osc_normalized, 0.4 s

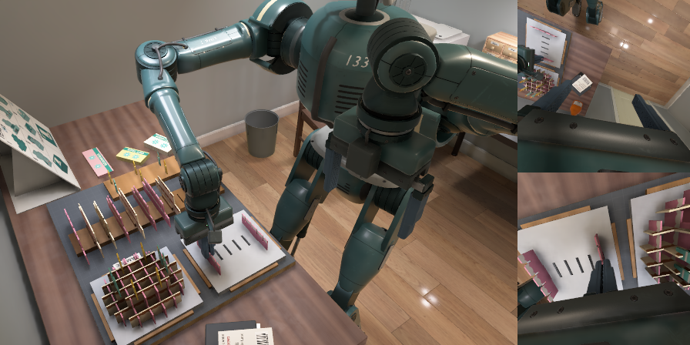R 450 -27 58, 0 0 -100, 99 -16 0, 2. L 395 284 382, 0 0 -100, 0 100 0, 110. Base. Camera 778 477 771, -53 -56 -64, -73 69 0

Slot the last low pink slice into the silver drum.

[0.000, 0.000, 0.000, 0.000, 0.000, 0.000, 0.66, 0.000, 0.000, 0.000, 0.000, 0.000, 0.000, -1.00, 0.000, 0.000, 0.000]
